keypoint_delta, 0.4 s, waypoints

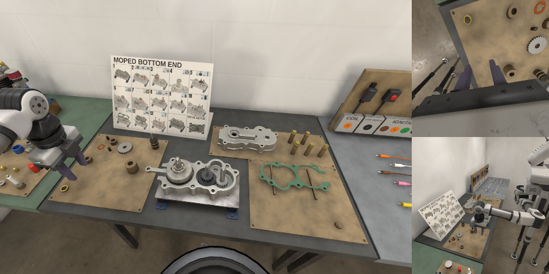R -369 446 313, 1 100 0, 15 0 99, 40. Base. Camera 1388, 0 71 70, 100 0 0

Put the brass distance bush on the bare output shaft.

R416544502499499501498499501
